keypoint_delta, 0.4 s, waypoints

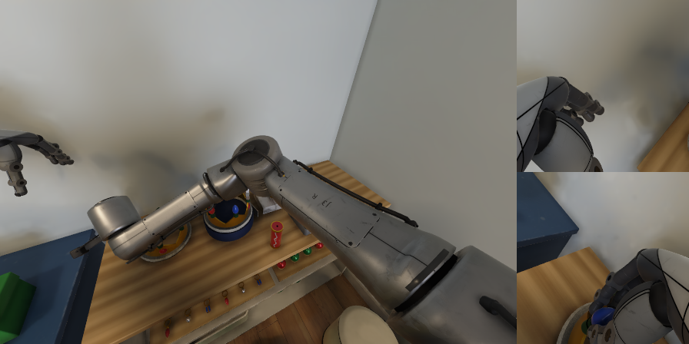R -406 514 313, 0 100 3, -73 -2 68, 10, tips 17 38 133, 26 64 135, 7 64 135, -11 46 60. L -536 271 344, 0 100 0, 12 0 -99, 104, tips 9 10 133, 25 -112 135, 6 -113 135, -11 -113 131. Base. Camera 613, 0 61 79, 100 0 0

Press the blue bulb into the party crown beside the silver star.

R500504500494500507508500494t497514495i498493498m500493497r500499501 L500500500
